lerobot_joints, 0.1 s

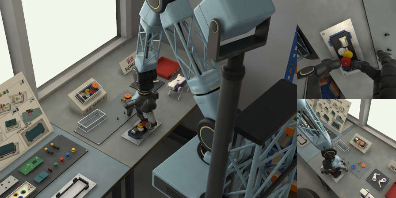R joints 6 34 -7 132 12 15 -5, 516 -100 836, -1 -1 -100, 95 -32 -1, 26, tips 0 -27 158, 30 97 175, 0 22 160, -30 96 176. Torso joints 515. Camera -540 1043 2237, 52 -57 -63, -73 -68 1
{"j1.pos": 5.5, "j2.pos": 33.5, "j3.pos": -7.2, "j4.pos": 132.0, "j5.pos": 12.0, "j6.pos": 15.5, "j7.pos": -4.8, "grip.pos": 17, "thumb_x.pos": 0.0, "thumb_y.pos": -26.9, "thumb_z.pos": 158.2, "index_x.pos": 30.3, "index_y.pos": 96.7, "index_z.pos": 175.4, "middle_x.pos": 0.0, "middle_y.pos": 22.4, "middle_z.pos": 160.3, "ring_x.pos": -30.3, "ring_y.pos": 96.3, "ring_z.pos": 175.7, "t1.pos": 514.8}

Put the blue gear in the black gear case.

{"j1.pos": 5.5, "j2.pos": 33.5, "j3.pos": -7.2, "j4.pos": 132.0, "j5.pos": 12.0, "j6.pos": 15.5, "j7.pos": -4.8, "grip.pos": 20, "thumb_x.pos": 0.0, "thumb_y.pos": -28.6, "thumb_z.pos": 158.3, "index_x.pos": 30.3, "index_y.pos": 116.7, "index_z.pos": 163.4, "middle_x.pos": 0.0, "middle_y.pos": 25.7, "middle_z.pos": 160.3, "ring_x.pos": -30.3, "ring_y.pos": 116.3, "ring_z.pos": 163.7, "t1.pos": 514.8}
